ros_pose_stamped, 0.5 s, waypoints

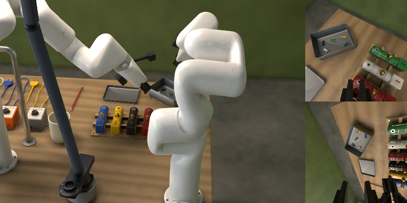R 475 -219 270, 42 38 -82, -90 10 -42, 26. L 424 -98 161, 36 -43 -83, -75 -66 2, 9. Camera -1059 -501 1265, 77 19 -61, 25 -97 1
right_pose: {position: {x: 0.4750, y: -0.2185, z: 0.2699}, orientation: {x: -0.672, y: 0.679, z: -0.015, w: 0.296}}
right_gripper: {position: 0.0259}
left_pose: {position: {x: 0.4240, y: -0.0979, z: 0.1609}, orientation: {x: 0.872, y: -0.390, z: 0.265, w: 0.130}}
left_gripper: {position: 0.0094}

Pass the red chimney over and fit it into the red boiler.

right_pose: {position: {x: 0.4822, y: -0.2366, z: 0.2852}, orientation: {x: -0.654, y: 0.691, z: -0.083, w: 0.296}}
left_pose: {position: {x: 0.4221, y: -0.1105, z: 0.1106}, orientation: {x: 0.910, y: -0.322, z: 0.245, w: 0.088}}
left_gripper: {position: 0.0001}
